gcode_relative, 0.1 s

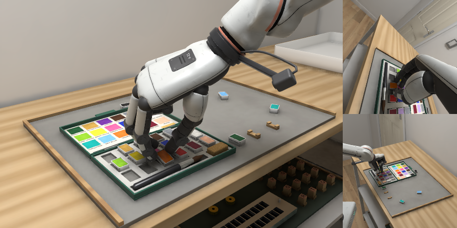R 341 379 45, 29 9 -95, -4 100 8, 12, tips 21 51 176, 34 86 178, 9 81 177, -14 59 84, -31 58 76. Base. Camera -175 458 339, 90 -17 -41, -19 -98 -1

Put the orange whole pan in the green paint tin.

G91 G1 X-0.2 Y0.2 Z-0.6 A0.0 B0.0 C0.0 S10.1
M100 (thumb) -1.0 -2.0 0.5
M100 (index) 0.5 2.5 0.5
